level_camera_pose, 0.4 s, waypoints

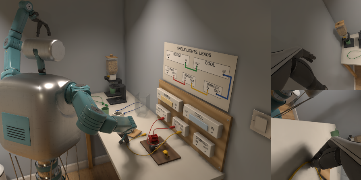R -49 692 1019, 32 90 28, -67 0 75, 0, tips 12 43 125, 17 51 125, 6 45 63. L -689 121 1557, 0 100 0, -34 0 -94, 96, tips 15 12 123, 21 -106 124, 4 -106 125. Base. Camera 706, 0 34 94, 100 0 0
R488673505532590528433500575000t500500500i500500500m500500500 L328530639500600500466500406096t500500500i500500500m500500500 B500500500

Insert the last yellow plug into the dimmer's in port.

R487673504532591528433500574000t504516494i502485494 B499500500
